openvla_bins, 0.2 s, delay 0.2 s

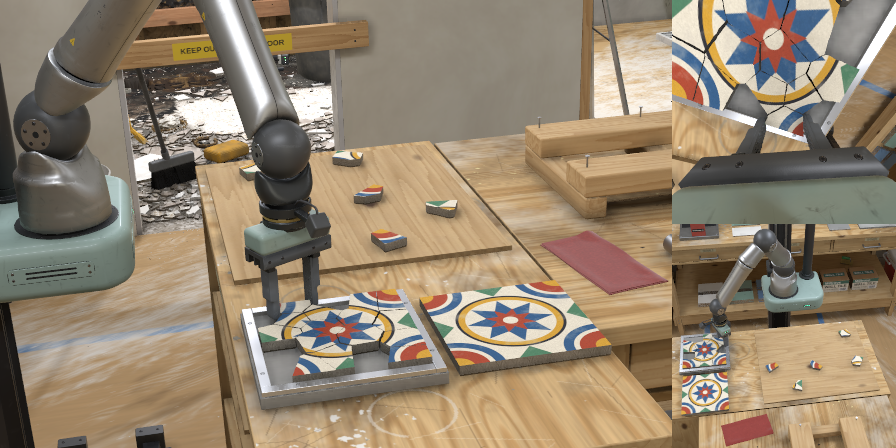R -60 108 1546, 5 92 38, -80 26 -54, 52. Base. Camera 723, -5 -92 -38

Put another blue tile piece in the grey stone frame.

128 128 128 128 128 128 145 128 128 128
